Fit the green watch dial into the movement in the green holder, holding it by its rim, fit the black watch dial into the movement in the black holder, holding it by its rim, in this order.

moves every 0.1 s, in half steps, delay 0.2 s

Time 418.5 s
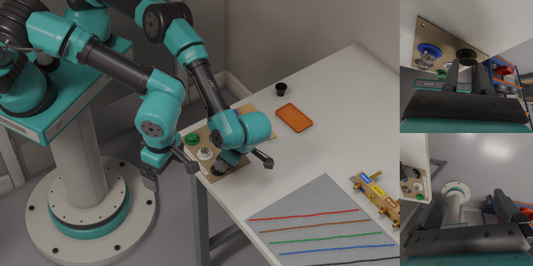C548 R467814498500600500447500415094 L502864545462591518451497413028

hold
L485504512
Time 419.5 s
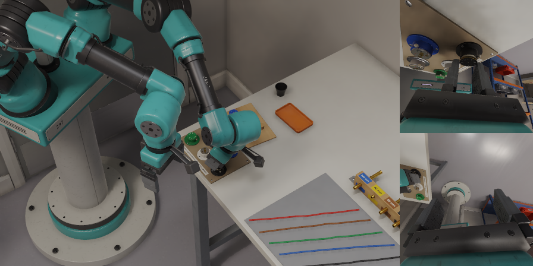C548 R467814498500600500447500415094 L496867550462591518451497413028

hold
L499502497
hold
L500504500
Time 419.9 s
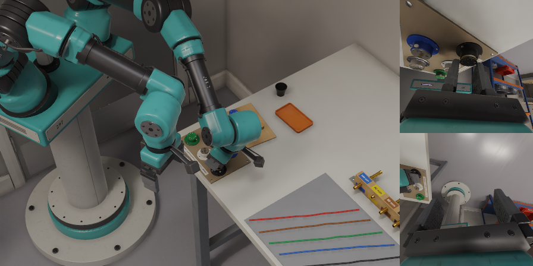C548 R467814498500600500447500415094 L496867549462591518451497413028

hold
hold
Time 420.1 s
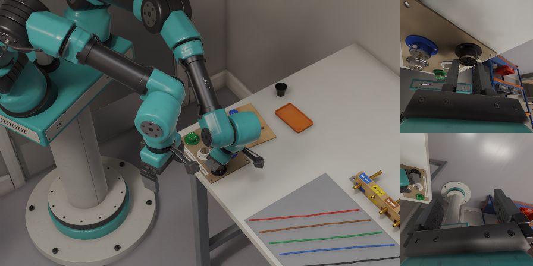C548 R467814498500600500447500415094 L496867549462591518451497413028

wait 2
L502502501
hold
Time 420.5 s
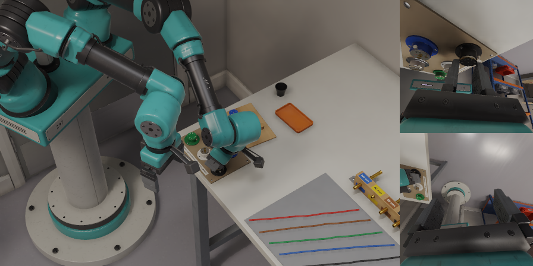C548 R467814498500600500447500415094 L496867549462591518451497413028

hold
hold
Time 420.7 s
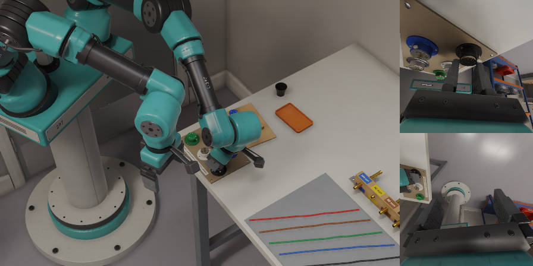C548 R467814498500600500447500415094 L496867549462591518451497413028

hold
L497502501
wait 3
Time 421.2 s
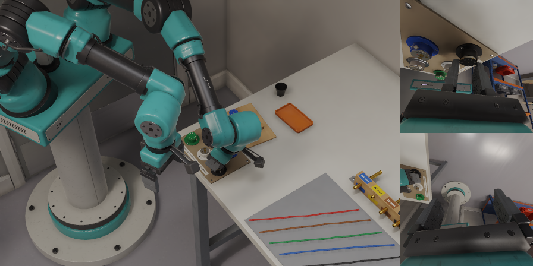C548 R467814498500600500447500415094 L496867549462591518451497413028

hold
L501502498
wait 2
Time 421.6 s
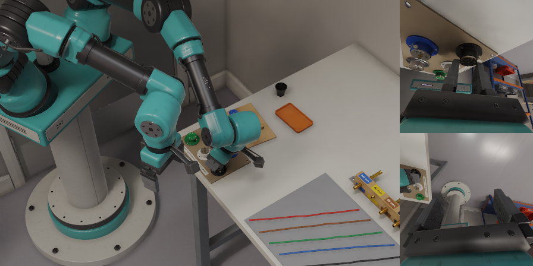C548 R467814498500600500447500415094 L496867549462591518451497413028

hold
L500502500500502500500
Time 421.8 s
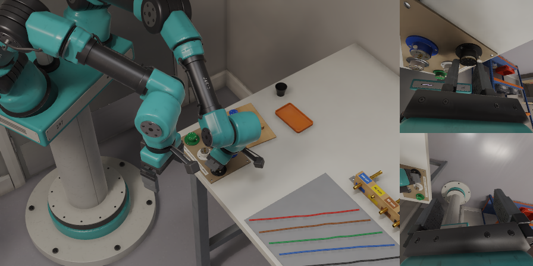C548 R467814498500600500447500415094 L496867549462590518451497413028

L500504500
L500502500500498500500
L498504499500496500500
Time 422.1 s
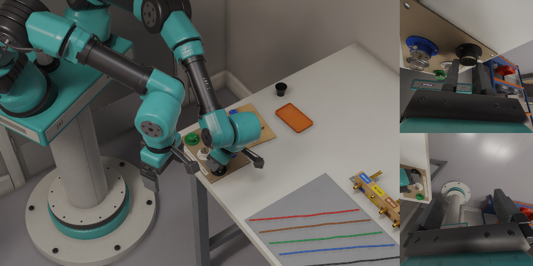C548 R467814498500600500447500415094 L496867549462590519450497413028

hold
L500502500500500500500
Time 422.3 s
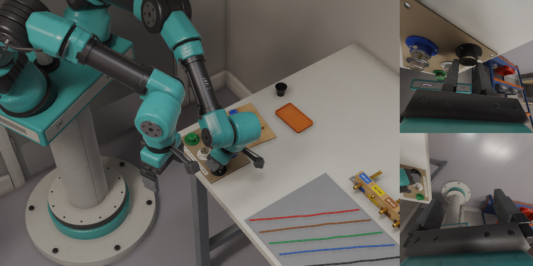C548 R467814498500600500447500415094 L496867549462591519451497413028

hold
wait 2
L500504500500498500500
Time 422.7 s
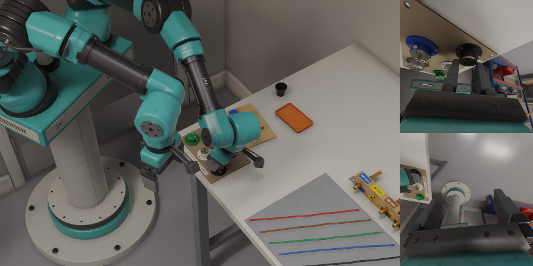C548 R467814498500600500447500415094 L496867549462591519451497413028

L500504500500496500500
L500504500500502500500
L500504500500508500500
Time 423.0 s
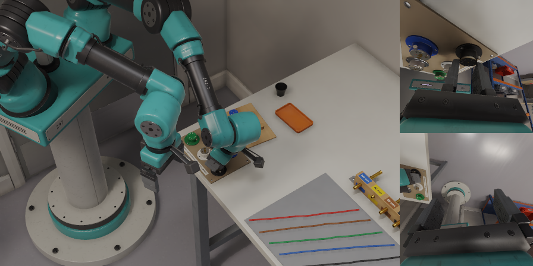C548 R467814498500600500447500415094 L496867549462591518452497413028

hold
L500504500499498502500
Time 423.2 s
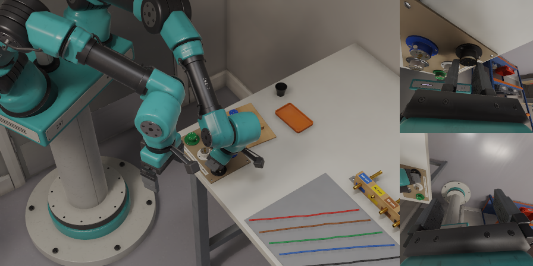C548 R467814498500600500447500415094 L496867549462591519450498414028

hold
hold
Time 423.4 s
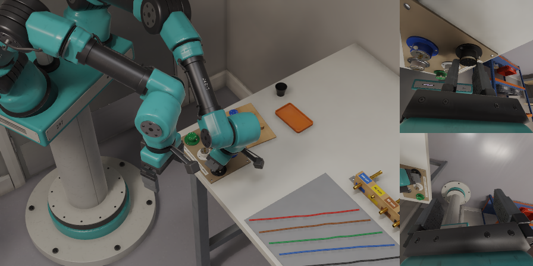C548 R467814498500600500447500415094 L496867549462591519450498414028

hold
L500504500498504499500
L500504500498508499500
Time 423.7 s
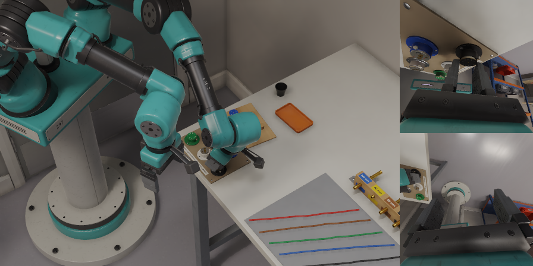C548 R467814498500600500447500415094 L496867549462590519450497413028

L500504500500498500500
L498504499500488500500
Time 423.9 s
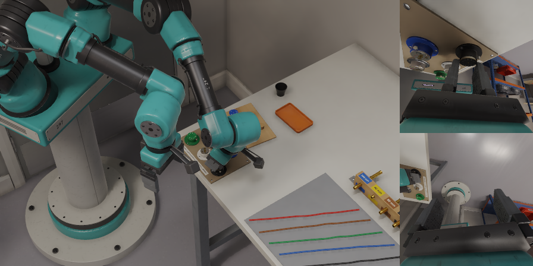C548 R467814498500600500447500415094 L496867549463591519448497414028

L500504500499494502500
L499504502499502502500
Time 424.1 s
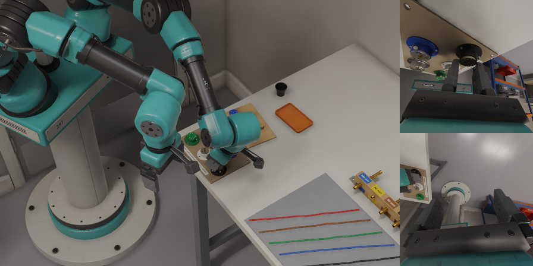C548 R467814498500600500447500415094 L496867549462591519450497413028

L499504502500504500500
hold
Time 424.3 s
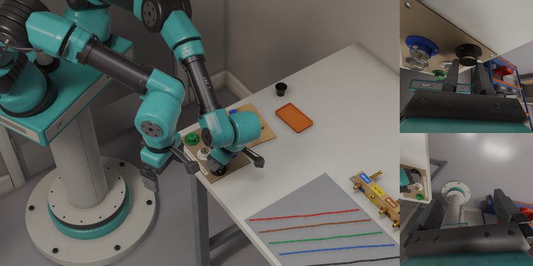C548 R467814498500600500447500415094 L496867549462591518451497413028

hold
L500500500
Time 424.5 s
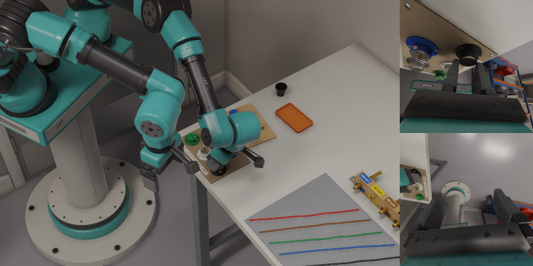C548 R467814498500600500447500415094 L496867549462591518451497413028

L500498500
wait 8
L500502500500502500500
L500504500
L500504500500500500500
L500504500500496500500
L500504500500498500500
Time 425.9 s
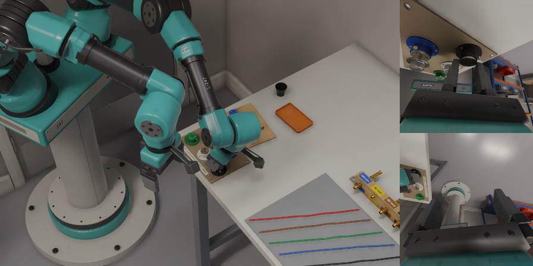C548 R467814498500600500447500415094 L496867549462591519450497413028

hold
L500504500500502500500
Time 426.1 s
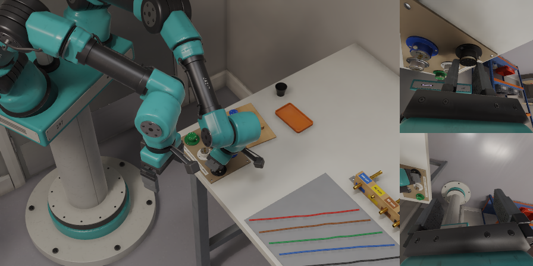C548 R467814498500600500447500415094 L496867549462591518451497413028

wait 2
L500504500500496500500
L500504500500494500500
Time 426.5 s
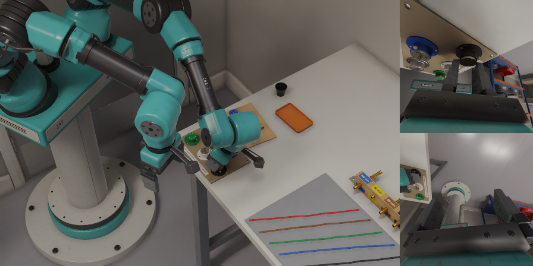C548 R467814498500600500447500415094 L496867549462591519451497413028

L500504500499500502500
L499504502499508502500
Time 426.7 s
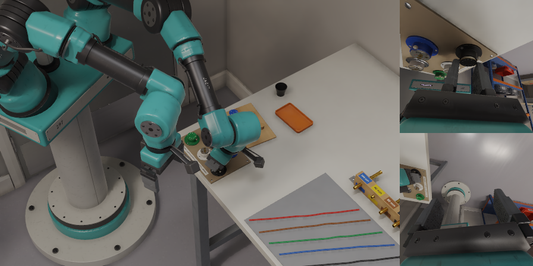C548 R467814498500600500447500415094 L496867549462591518452497412028

L500504500500504500500
L500504500500498500500
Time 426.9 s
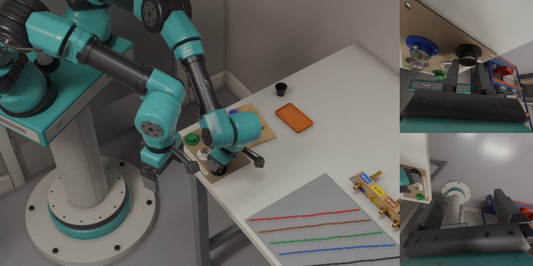C548 R467814498500600500447500415094 L496867549462591518450497413028

hold
hold
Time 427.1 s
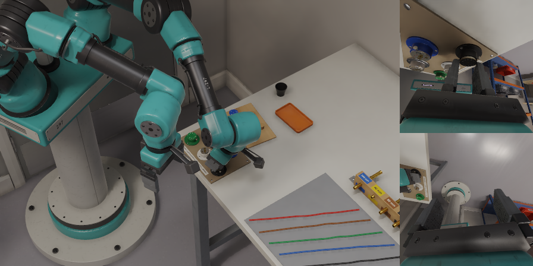C548 R467814498500600500447500415094 L496867549462591518451497413028

hold
L500504500500504500500
L500504500500508500500
L500504500500498500500
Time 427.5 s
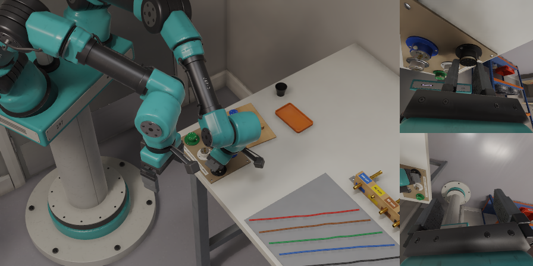C548 R467814498500600500447500415094 L496867549462591518450497413028

L498504499500488500500
L500504500500494500500
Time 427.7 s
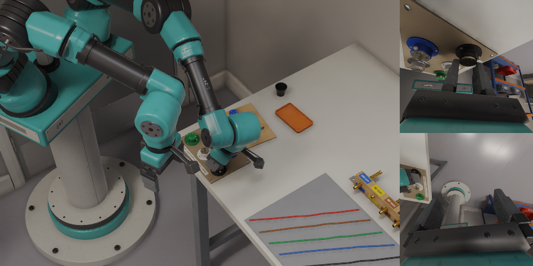C548 R467814498500600500447500415094 L496867549463591519449497414028

L499504502500502500500
L499504502499504502500
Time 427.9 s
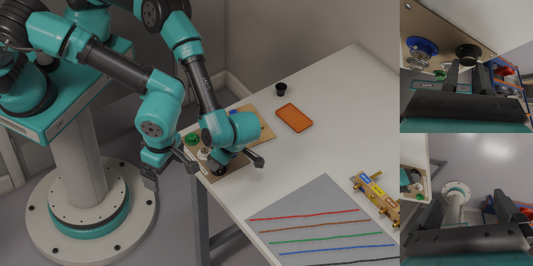C548 R467814498500600500447500415094 L496867549462591518452497412028

hold
hold
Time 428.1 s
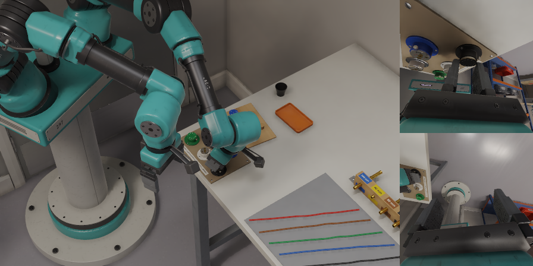C548 R467814498500600500447500415094 L496867549462591518451497413028

L500500500
L500498500
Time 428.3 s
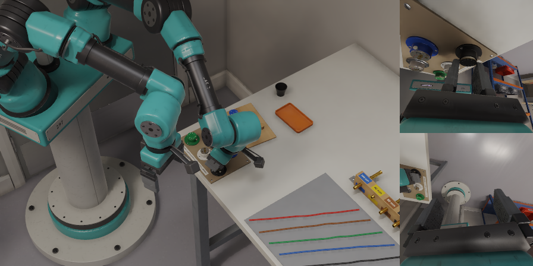C548 R467814498500600500447500415094 L496867549462591518451496413028

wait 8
L500500500501502498500
L500504500501504498500
L500504500500500500500
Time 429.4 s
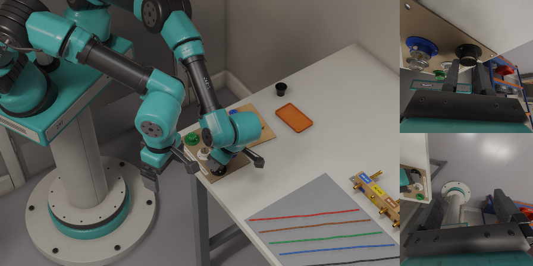C548 R467814498500600500447500415094 L496867549462591518451497413028

L500504500499496502500
hold
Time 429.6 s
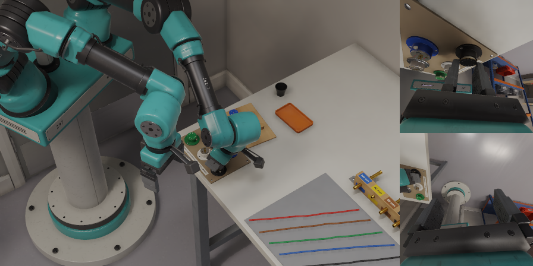C548 R467814498500600500447500415094 L496867549463591519450497413028

L500504500500500500500
hold
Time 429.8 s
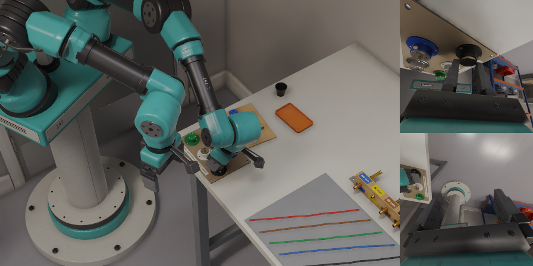C548 R467814498500600500447500415094 L496867549462591518451497413028

hold
hold
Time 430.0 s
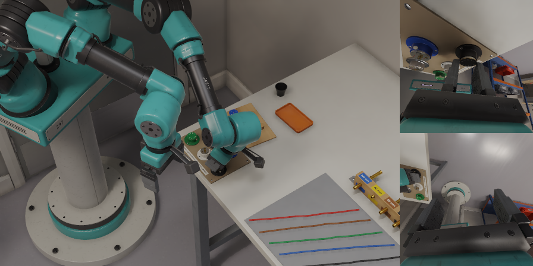C548 R467814498500600500447500415094 L496867549462591518451497413028

L500504500500504500500
L500504500500506500500
hold
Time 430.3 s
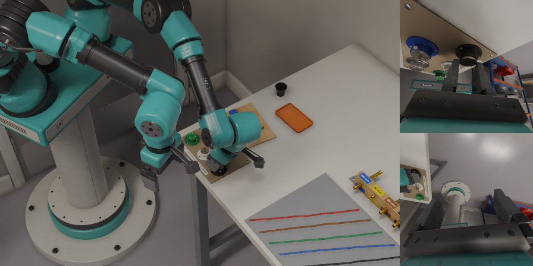C548 R467814498500600500447500415094 L496867549462591518451497413028

hold
hold
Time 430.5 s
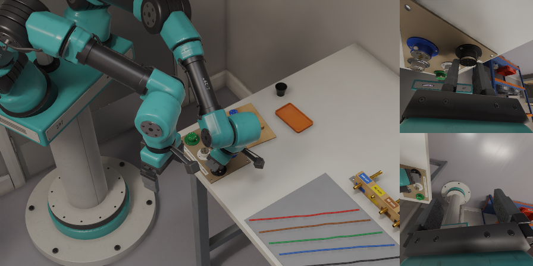C548 R467814498500600500447500415094 L496867549463591519449497414028

L500504500499496502500
L500504500499492502500
hold
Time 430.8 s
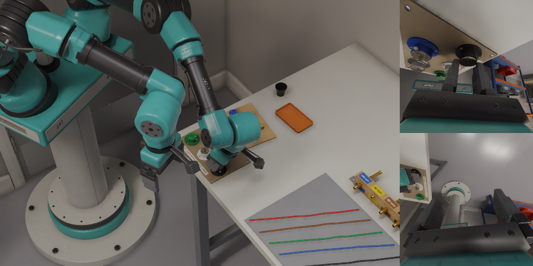C548 R467814498500600500447500415094 L496867549463591519449497414027

L498504499500496500500
hold
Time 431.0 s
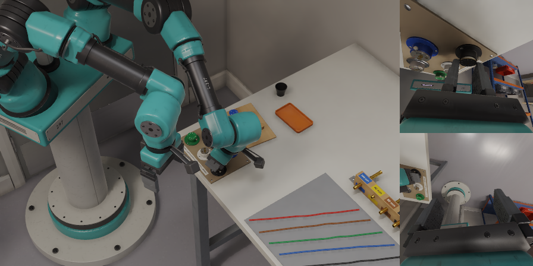C548 R467814498500600500447500415094 L496867549462591518451497413028

hold
hold
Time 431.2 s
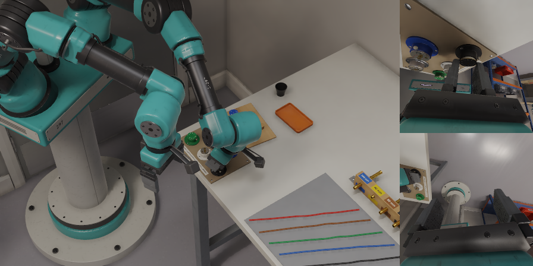C548 R467814498500600500447500415094 L496867549462591518452497412028

L500502500
L500500500500498500510
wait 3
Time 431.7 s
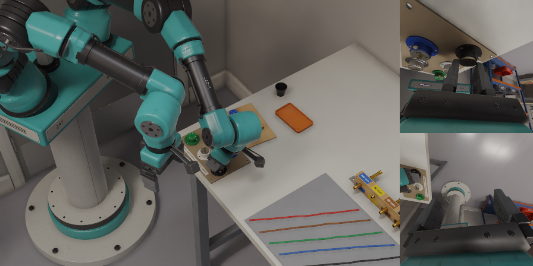C548 R467814498500600500447500415094 L496867549462591517453497412028

hold
hold
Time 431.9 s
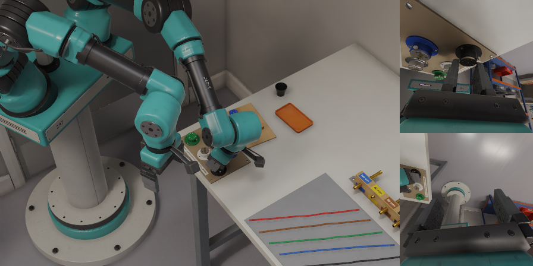C548 R467814498500600500447500415094 L496867549462591517453497412033

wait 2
L500484500
L500466500
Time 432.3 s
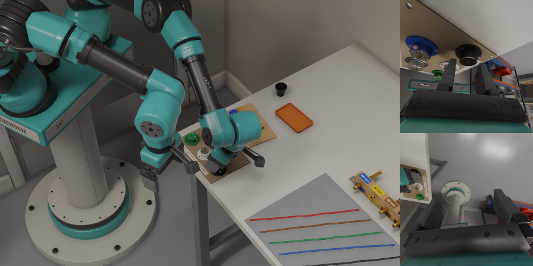C548 R467814498500600500447500415094 L496867549462591517453497412038

L500444500
L500430500
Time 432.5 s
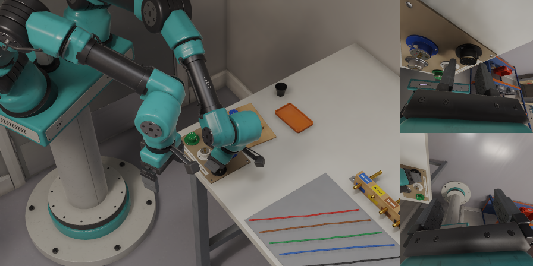C548 R467814498500600500447500415094 L496865549462591517453497412038

L502418501
L500418500
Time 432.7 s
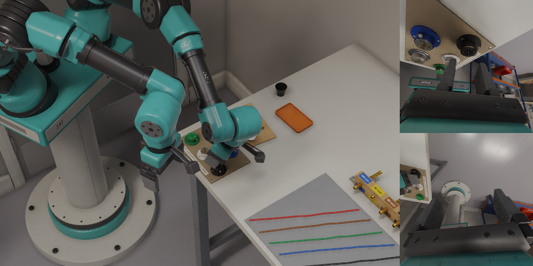C548 R467814498500600500447500415094 L496858549462591517453497412038

L500428500
L500450500
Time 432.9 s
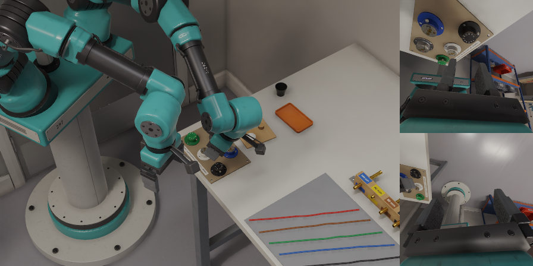C548 R467814498500600500447500415094 L496852549462591517453497412038

L500472500
hold
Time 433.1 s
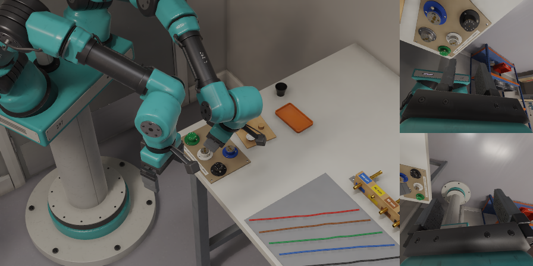C548 R467814498500600500447500415094 L496842549462591517453497412038

hold
hold
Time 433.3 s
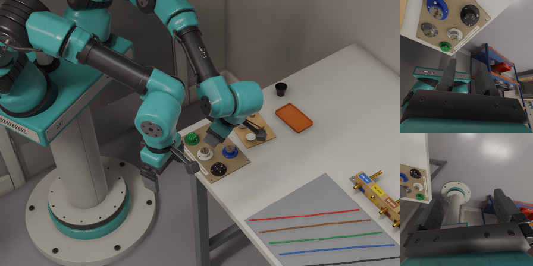C548 R467814498500600500447500415094 L496840549462591517453497412038

hold
hold
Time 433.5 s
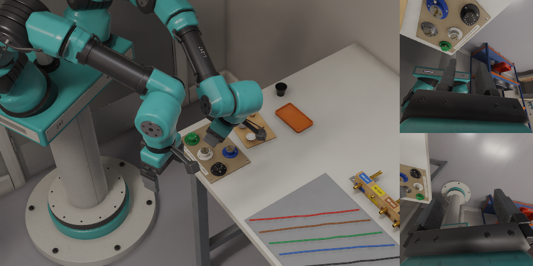C548 R467814498500600500447500415094 L496840549462591517453497412038

hold
hold
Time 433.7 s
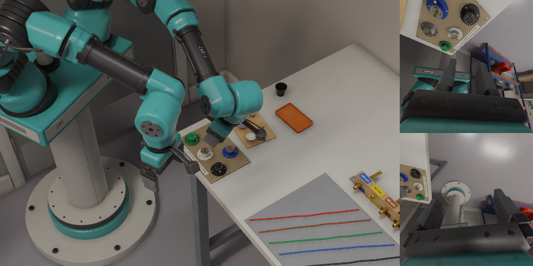C548 R467814498500600500447500415094 L496840549462591517453497412038

hold
hold
